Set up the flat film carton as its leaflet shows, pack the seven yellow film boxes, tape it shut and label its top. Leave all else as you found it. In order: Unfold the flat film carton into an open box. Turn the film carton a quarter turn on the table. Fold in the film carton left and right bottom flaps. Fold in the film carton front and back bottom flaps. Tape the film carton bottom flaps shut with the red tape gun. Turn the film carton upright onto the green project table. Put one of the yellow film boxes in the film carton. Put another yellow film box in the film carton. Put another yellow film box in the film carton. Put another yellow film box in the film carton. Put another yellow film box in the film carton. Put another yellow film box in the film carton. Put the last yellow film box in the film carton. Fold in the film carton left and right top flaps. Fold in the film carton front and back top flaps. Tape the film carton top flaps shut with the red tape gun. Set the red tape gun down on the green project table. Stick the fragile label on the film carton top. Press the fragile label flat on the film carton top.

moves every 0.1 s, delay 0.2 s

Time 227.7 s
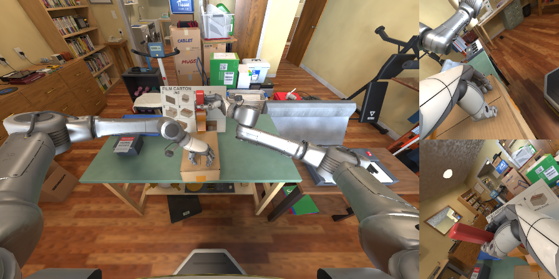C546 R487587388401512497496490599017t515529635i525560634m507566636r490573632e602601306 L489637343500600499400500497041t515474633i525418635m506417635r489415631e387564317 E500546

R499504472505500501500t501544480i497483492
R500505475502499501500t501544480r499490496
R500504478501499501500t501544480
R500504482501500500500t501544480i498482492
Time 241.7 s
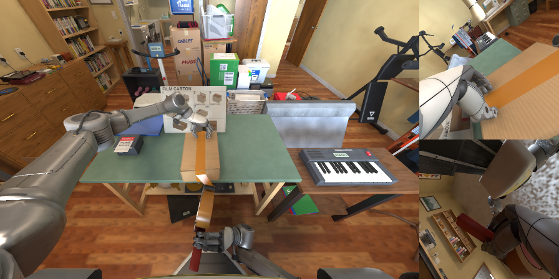C546 R487659271400498508500404473016t515530635i526562635m506563635r488562629e586644223 L488637389501600499400501496043t514476633i525417635m507418635r489416631e410572327 E500546

R504450497474501500500t502544479i496477489r500497499e513487461
R507451504474501500500t503544479i495479490m499492497r500496499e515486468
R518457511478501501500t503546479i490486494
R533468516484501501500t504546479i491484493r500495498
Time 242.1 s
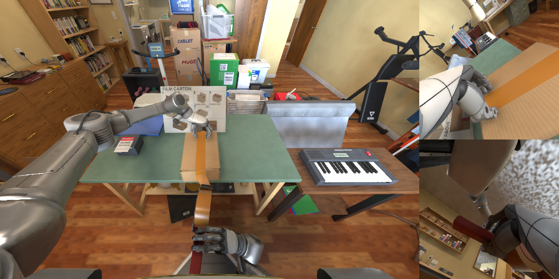C546 R489639270400503508498401512015t515529635i531559634m507562635r488563630e593639207 L488637389501600499400501496043t514476633i525417635m507418635r489416631e410572327 E500546

R546479519490501501500t504546479i492482492r500495498
R553486520494501500500t503544479i494475488
R552490518497501500500t503544479
R546492516498500500500t503544479
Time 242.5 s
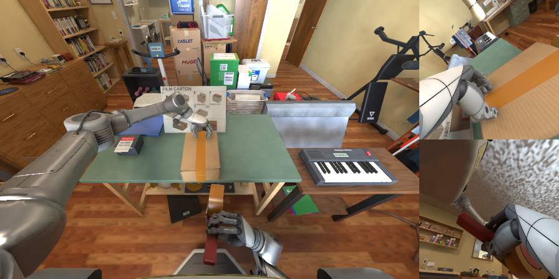C546 R506630277400504508499405530016t515531634i527563636m506562635r488561629e606631204 L488637389501600499400501496043t514476633i525417635m507418635r489416631e410572327 E500546

R532494512499500501500t503544479
R515497507t503544480i495474488r501498499
R503499502t503544480
Rt503544480
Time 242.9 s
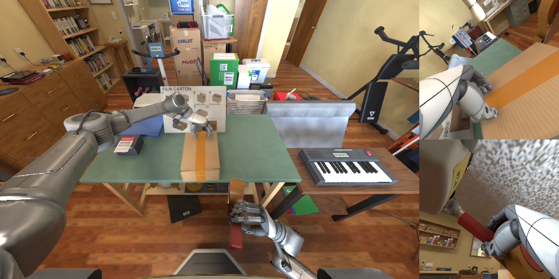C546 R520627282400504507499406534016t515531634i526563636m506562635r488560629e614626206 L487637389501600499400501496043t514477633i525417635m507418635r489416631e410572327 E500546

Rt503544480
R493501497503499500500t503544480
R480504492505496500500t503544480
R466507486508493501500t503544479
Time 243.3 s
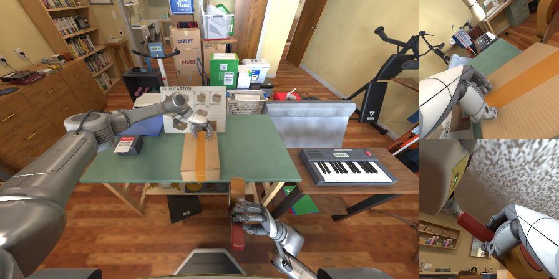C546 R519628282400503507499406533016t515531634i526563636m506562635r489561629e613627206 L488637389501600499400501496043t514477633i525417635m507418635r489416631e410572327 E500546

R455510481511491502500t503544479
R451512479513490502500t503544479i494474487r500498500e471524523
R451515480514490502500t503544479
R460522485518492501500t503544479
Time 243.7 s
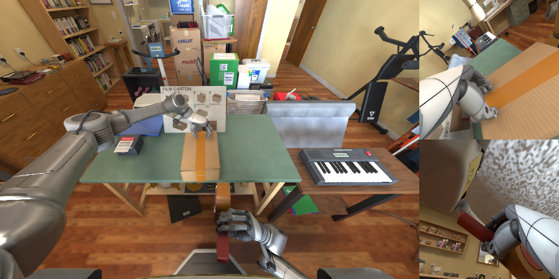C546 R502632274400500496500402521016t515531634i526563636m506562635r489561629e605635213 L488637389501600499400501496043t514477633i525417635m507418635r489416631e410572327 E500546

R474531492523495500500t503544480m500493497r500497499
R485539498527498500500t503544480r500496499
R489542500529499500500t503544479
R490542503530499499500t503544479
